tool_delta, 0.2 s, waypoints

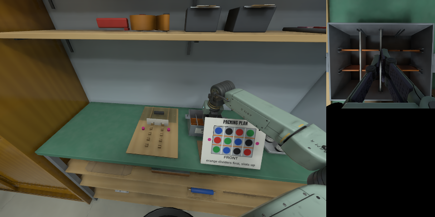R 251 450 499, 4 94 34, 99 0 -11, 2. Base. Camera 526, 0 60 80, 100 0 0

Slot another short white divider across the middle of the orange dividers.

R496500510500500499498 B500500500
